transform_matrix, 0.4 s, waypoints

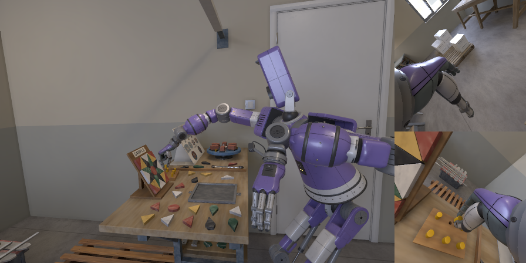R 681 -419 75, 0 0 -100, 95 -32 0, 4, tips 15 33 124, 17 57 125, 6 45 63, -10 43 56. L 415 423 158, 0 0 -100, -64 -77 0, 96, tips 15 12 123, 21 -106 124, 4 -106 125, -13 -107 122. Base. Camera 662 984 480, -13 -98 -15, -99 14 -5
right matrix: 0.323 0.946 0.002 0.681 0.946 -0.323 -0.005 -0.419 -0.004 0.003 -1.000 0.075; gripper: 0.004; thumb: 0.015 0.033 0.124; index: 0.017 0.057 0.125; middle: 0.006 0.045 0.063; ring: -0.010 0.043 0.056
left matrix: 0.765 -0.644 -0.003 0.415 -0.644 -0.765 -0.001 0.423 -0.002 0.003 -1.000 0.158; gripper: 0.096; thumb: 0.015 0.012 0.123; index: 0.021 -0.106 0.124; middle: 0.004 -0.106 0.125; ring: -0.013 -0.107 0.122
base: 0.000 0.000 0.000

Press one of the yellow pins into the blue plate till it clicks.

right matrix: 0.331 0.944 -0.002 0.550 0.944 -0.331 0.001 -0.492 0.000 -0.002 -1.000 0.117; gripper: 0.000; thumb: 0.018 0.049 0.119; index: 0.019 0.042 0.119
left matrix: 0.765 -0.644 -0.003 0.415 -0.644 -0.765 -0.001 0.423 -0.002 0.003 -1.000 0.159
